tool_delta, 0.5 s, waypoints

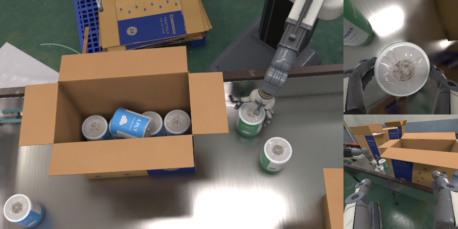R -262 1113 932, 42 40 -81, -89 3 -45, 126, tips 0 -75 146, 12 74 147, -12 74 147. L 210 1465 630, -22 97 -13, -87 -13 48, 106, tips 0 67 145, 12 -55 146, -12 -57 147. Camera 1580, -7 91 40, 100 7 0

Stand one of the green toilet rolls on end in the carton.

R500500500 L521513415501500501478t500473502i500522500m500522500
